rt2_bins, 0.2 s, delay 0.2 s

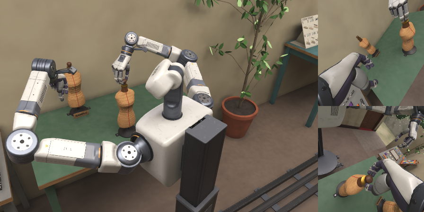R 524 -137 1146, 0 1 -100, -24 97 1, 29, tips 15 25 124, 24 69 125, 7 68 125, -10 40 66, -21 39 59. L 540 201 1202, 0 0 -100, -77 64 0, 41, tips 15 -19 124, 24 -75 126, 7 -75 125, -10 -41 66, -21 -39 60. Base. Camera -481 627 1889, 56 -58 -59, -71 -70 1

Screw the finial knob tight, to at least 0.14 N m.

0 128 128 128 128 128 128 179 128 128 128 128 128 128 128 127 128 128 128 128 128 128 128 128 128 128 128 128 128 145 128 128 128 128 128 128 128 128 128 128 128 128 128 128 128 128 128 128
